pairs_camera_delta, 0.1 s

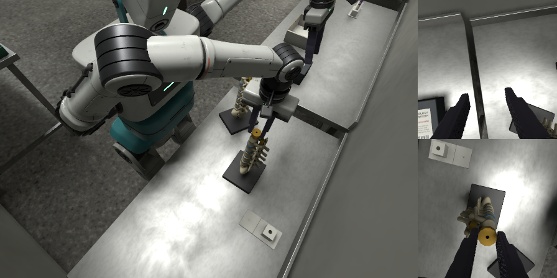R 148 -24 669, -2 51 86, -86 -44 24, 29. L 368 -300 781, 18 62 76, -58 69 -43, 56. Base. Camera 873, 2 -51 -86

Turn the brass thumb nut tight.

R: position x=+0 y=+2 z=-1 rotation rx=-0.3 ry=-0.1 rz=-0.4 grip=+15 | L: position x=+0 y=+0 z=+0 | base forward=+0 left=+0 turn_left=+0.0
